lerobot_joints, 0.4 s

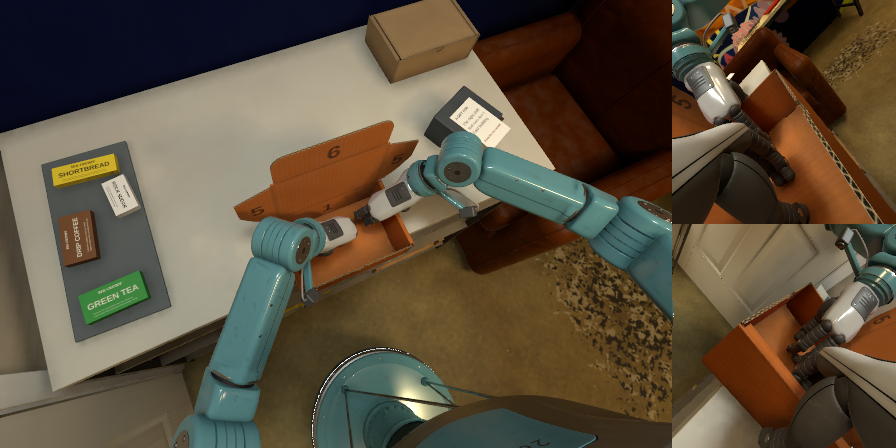R joints 53 32 -58 86 72 -62 -54, 513 -117 771, 17 -7 -98, 2 100 -7, 34, tips 15 22 124, 21 70 125, 4 71 125. L joints 45 12 -47 82 53 -70 -42, 492 5 767, 7 4 -100, -13 99 3, 29, tips 15 -22 125, 21 -63 124, 4 -69 125. Torso joints 272. Base. Camera 345 124 1454, 25 -20 -95, -43 -90 8
{"right_j1.pos": 53.1, "right_j2.pos": 31.9, "right_j3.pos": -57.8, "right_j4.pos": 85.9, "right_j5.pos": 72.0, "right_j6.pos": -61.9, "right_j7.pos": -54.4, "right_grip.pos": 35, "right_thumb_x.pos": 15.2, "right_thumb_y.pos": 21.9, "right_thumb_z.pos": 123.9, "right_index_x.pos": 21.3, "right_index_y.pos": 70.4, "right_index_z.pos": 125.0, "right_middle_x.pos": 4.0, "right_middle_y.pos": 71.0, "right_middle_z.pos": 125.4, "left_j1.pos": 45.4, "left_j2.pos": 12.1, "left_j3.pos": -47.2, "left_j4.pos": 82.3, "left_j5.pos": 53.3, "left_j6.pos": -70.2, "left_j7.pos": -41.9, "left_grip.pos": 30, "left_thumb_x.pos": 15.1, "left_thumb_y.pos": -21.9, "left_thumb_z.pos": 124.7, "left_index_x.pos": 20.7, "left_index_y.pos": -63.0, "left_index_z.pos": 124.0, "left_middle_x.pos": 4.1, "left_middle_y.pos": -68.7, "left_middle_z.pos": 125.4, "t1.pos": 271.7, "forward.pos": 0.0, "left.pos": 0.0, "turn_left.pos": 0.0}

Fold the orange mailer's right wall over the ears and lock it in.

{"right_j1.pos": 52.7, "right_j2.pos": 32.1, "right_j3.pos": -57.2, "right_j4.pos": 85.5, "right_j5.pos": 73.2, "right_j6.pos": -61.2, "right_j7.pos": -55.7, "right_grip.pos": 27, "right_thumb_x.pos": 15.2, "right_thumb_y.pos": 25.9, "right_thumb_z.pos": 123.9, "right_index_x.pos": 21.3, "right_index_y.pos": 67.0, "right_index_z.pos": 125.0, "right_middle_x.pos": 4.0, "right_middle_y.pos": 65.9, "right_middle_z.pos": 125.4, "left_j1.pos": 45.1, "left_j2.pos": 11.8, "left_j3.pos": -47.9, "left_j4.pos": 80.4, "left_j5.pos": 52.5, "left_j6.pos": -69.9, "left_j7.pos": -42.3, "left_grip.pos": 35, "left_thumb_x.pos": 15.0, "left_thumb_y.pos": -25.9, "left_thumb_z.pos": 124.7, "left_index_x.pos": 21.7, "left_index_y.pos": -84.2, "left_index_z.pos": 127.0, "left_middle_x.pos": 4.2, "left_middle_y.pos": -65.7, "left_middle_z.pos": 126.1, "t1.pos": 270.8, "forward.pos": 0.0, "left.pos": -0.1, "turn_left.pos": 0.0}
